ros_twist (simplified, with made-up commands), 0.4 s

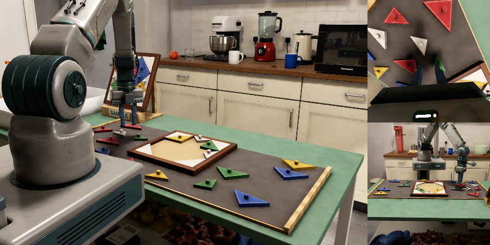R 572 232 76, 0 -1 -100, 78 -63 0, 30. Base. Camera -332 -496 423, 84 46 -29, 48 -88 0

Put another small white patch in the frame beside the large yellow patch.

twist: {linear: {x: -0.074, y: 0.256, z: -0.017}, angular: {x: 0.00, y: -0.01, z: 0.00}}
gripper: {position: 0.030}
cmd_vel: {linear: {x: 0.000, y: 0.000}, angular: {z: 0.000}}
